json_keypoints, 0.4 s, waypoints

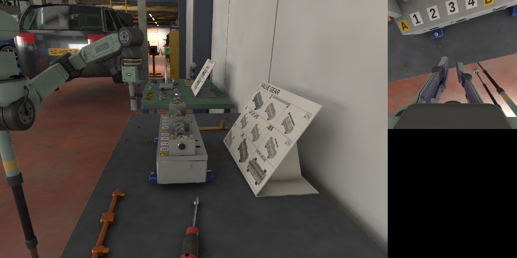R 583 177 179, 0 0 -100, -24 -97 0, 19. Base. Camera 729 -797 418, 8 94 -33, 100 -8 2
{"arm": {"points": [583.2, 177.5, 298.8, 587.7, 196.0, 178.8, 578.3, 158.4, 178.9]}, "base": [0.0, 0.0, 0.000]}

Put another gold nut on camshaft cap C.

{"arm": {"points": [610.8, 225.0, 170.5, 612.2, 244.4, 50.5, 609.4, 205.8, 50.5]}}
